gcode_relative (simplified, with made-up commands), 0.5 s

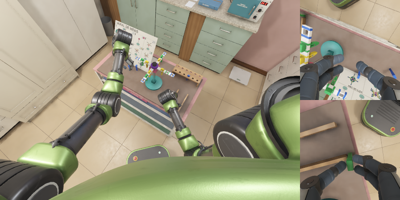R 430 -234 84, 0 0 -100, -56 83 0, 12, tips 0 -15 145, 12 13 147, -12 15 146. L 684 10 270, -7 -21 -98, 48 85 -21, 23, tips 0 20 146, 12 -20 147, -12 -19 146. Base. Camera 95 -15 935, 43 -10 -90, -22 -98 0

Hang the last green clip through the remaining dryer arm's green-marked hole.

T1 G91 G1 X0.5 Y0.7 Z16.5 A0.0 B0.1 C-0.5 S0.0
T1 M100 (thumb) 0.0 6.4 -2.5
T1 M100 (index) 0.0 -4.0 -1.4
T1 M100 (middle) 0.0 -4.4 -1.5
T2 G91 G1 X0.0 Y0.0 Z0.0 A0.0 B0.0 C0.0 S22.6
